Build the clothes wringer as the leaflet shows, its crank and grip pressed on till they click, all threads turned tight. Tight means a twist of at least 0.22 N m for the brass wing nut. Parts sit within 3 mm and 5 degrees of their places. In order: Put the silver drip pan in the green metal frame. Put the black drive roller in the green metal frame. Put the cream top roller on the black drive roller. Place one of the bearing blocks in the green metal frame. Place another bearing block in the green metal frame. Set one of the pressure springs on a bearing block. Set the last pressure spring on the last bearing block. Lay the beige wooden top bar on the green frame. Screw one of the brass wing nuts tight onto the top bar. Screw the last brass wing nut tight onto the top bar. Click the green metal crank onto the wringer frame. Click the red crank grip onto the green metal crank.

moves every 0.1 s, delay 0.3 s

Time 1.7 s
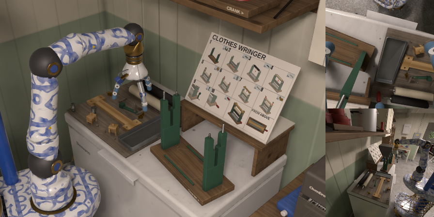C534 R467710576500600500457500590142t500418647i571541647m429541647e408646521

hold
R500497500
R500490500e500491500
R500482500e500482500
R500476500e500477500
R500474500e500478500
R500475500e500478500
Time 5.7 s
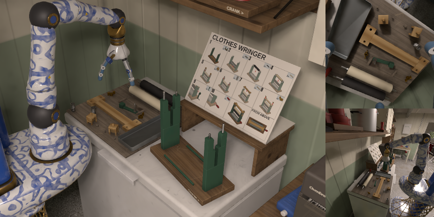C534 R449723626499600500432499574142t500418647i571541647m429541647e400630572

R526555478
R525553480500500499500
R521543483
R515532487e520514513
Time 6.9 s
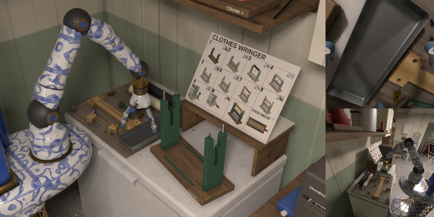C534 R469763611500600500433500574142t500418647i571541647m429541647e420641587

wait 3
R500507499
R500514498
R500518498
R499518499
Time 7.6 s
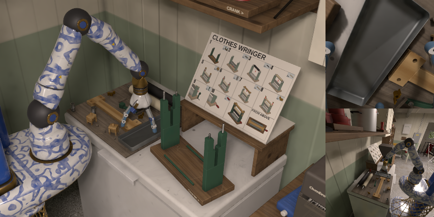C534 R469764611500600500433500574142t500418647i571541647m429541647e421641587

R499515500
R500510500
R501505500
hold
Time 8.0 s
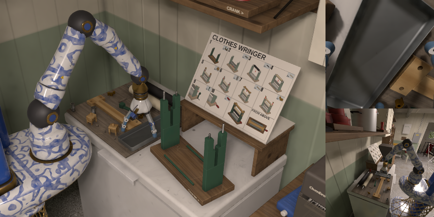C534 R468771611499600500433500574142t500418647i571541647m429541647e425645590

hold
hold
Rt500505500i495497500m505497500
Rt500511500i490495500m509495500
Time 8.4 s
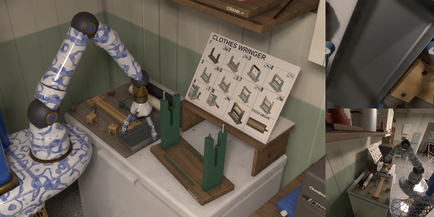C534 R469773611500600500433500574142t500418647i571541647m429541647e425645590

Rt500511500i490494500m510494500
Ri491495499m509495499
Rt500499501i499498501m501499501
Rt500505502i495495502m504495502
Rt500511503i491491503m509492503
Rt500514503i488490503m512490503
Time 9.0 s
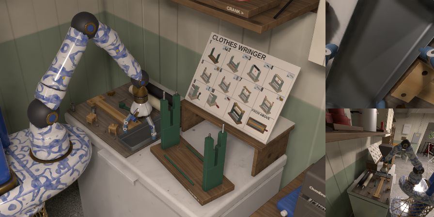C534 R469773611499600500433499574129t500424646i560537646m440537646e426645590

Rt500514503i488489502m513489502
Rt500517502i490489501m509489501
Rt500515502i493488500m506489500
Ri495488500m504488500
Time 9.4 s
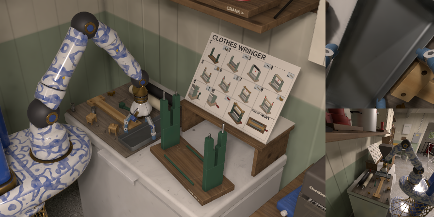C534 R469773611499600500433500574122t500424647i556536648m444535648e425645590

hold
R498492499500502500500i496487501m503487501
R496478498500505500500
R488466496500513500500i498488501
R477460493500525500500
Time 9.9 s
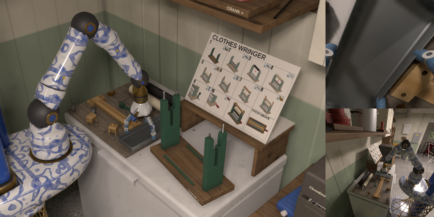C534 R469773611499600500433500574121t500423646i554534648m445534648e425645590

R466463488500537500500t500517503i499488500m502488500
R459470483500547500500
R461478476500550501500
R469483470500546501500
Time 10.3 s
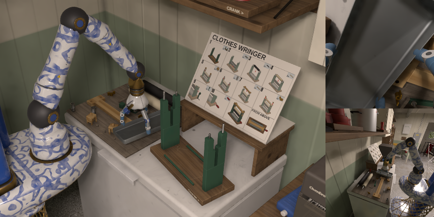C534 R462759608500600501454499589122t500422646i555534648m445533648e411635582

R485489461499539501500
R502494453499531501500
R520497448499523501500
R535499445499518500500
